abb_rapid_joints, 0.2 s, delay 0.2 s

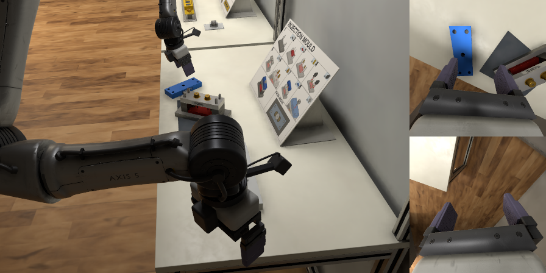R joints -20 35 11 115 38 -92 141, 308 -429 275, 9 4 -100, 71 -70 3, 94. L joints -2 70 -86 105 -18 -45 -44, 90 442 123, 24 16 -96, 55 -83 0, 74. Torso joints 754. Base. Camera 327 -777 738, -11 78 -61, 99 11 -4
T_ROB_R: MoveAbsJ [-19.6,34.5,10.6,115.0,38.1,-91.7,140.6], vmax, fine, tool0;
T_ROB_R: g_MoveTo 94.0;
T_ROB_L: MoveAbsJ [-2.4,69.7,-85.6,104.6,-17.9,-45.2,-44.2], vmax, fine, tool0;
T_ROB_L: g_MoveTo 74.1;
Set_torso [753.9];
Set_base [0.0,0.0,0.0];

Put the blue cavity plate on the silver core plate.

T_ROB_R: MoveAbsJ [-19.6,34.5,10.5,115.0,38.0,-91.6,140.6], vmax, fine, tool0;
T_ROB_L: MoveAbsJ [-5.6,63.3,-82.7,88.7,-19.7,-37.9,-32.4], vmax, fine, tool0;
Set_base [0.0,-0.1,0.0];
